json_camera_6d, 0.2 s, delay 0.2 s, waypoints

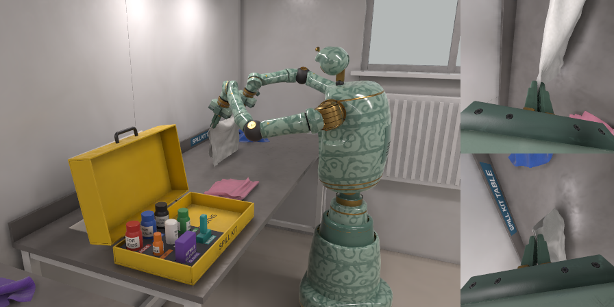R 46 -224 2242, -41 79 45, 80 55 -24, 4. L -84 -140 1983, -41 80 45, 81 54 -23, 3. Base. Camera 667, -1 -96 -30
{"right": {"position": [0.046, -0.224, 2.242], "rotation": [0.436, -0.260, 0.862, 0.801, 0.549, -0.239], "gripper": 0.004}, "left": {"position": [-0.084, -0.140, 1.983], "rotation": [0.428, -0.267, 0.863, 0.808, 0.541, -0.233], "gripper": 0.003}, "base": [0.000, 0.000, 0.000]}

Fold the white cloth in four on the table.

{"right": {"position": [0.070, -0.197, 2.240], "rotation": [0.435, -0.260, 0.862, 0.811, 0.529, -0.249], "gripper": 0.006}, "left": {"position": [-0.063, -0.113, 1.979], "rotation": [0.430, -0.266, 0.863, 0.815, 0.525, -0.244], "gripper": 0.005}, "base": [0.000, 0.000, 0.000]}
